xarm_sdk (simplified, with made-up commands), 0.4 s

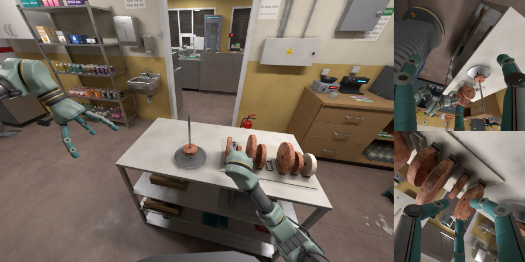R 597 -223 149, 77 -29 -57, 27 95 -12, 46, tips 0 -31 146, 27 16 147, -27 15 147. L 545 351 332, -1 -38 -93, 76 59 -25, 142, tips 0 82 147, 71 -41 147, -71 -41 147. Base. Camera 114 -3 649, 82 -4 -57, -5 -100 0
right.set_servo_cartesian([597.1, -222.7, 148.5, -168.3, 54.1, 173.6])
right.set_gripper_position(276)
right.move_thumb(0.0, -30.8, 146.2)
right.move_index(27.1, 15.6, 146.8)
right.move_middle(-27.1, 15.5, 146.7)
left.set_servo_cartesian([544.9, 351.4, 332.1, -165.0, 16.4, 132.2])
left.set_gripper_position(850)
left.move_thumb(0.0, 82.0, 146.6)
left.move_index(71.1, -41.0, 146.5)
left.move_middle(-71.1, -41.0, 146.5)
base.move(0.0, 0.0, 0.0)

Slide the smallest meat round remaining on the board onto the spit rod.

right.set_servo_cartesian([593.4, -234.1, 151.8, -175.3, 52.6, 164.5])
right.set_gripper_position(277)
right.move_thumb(0.0, -30.7, 146.2)
right.move_index(27.4, 15.5, 146.7)
right.move_middle(-27.5, 15.9, 147.0)
left.set_servo_cartesian([545.1, 351.5, 332.1, -165.0, 16.4, 132.2])
base.move(0.0, -0.1, 0.0)
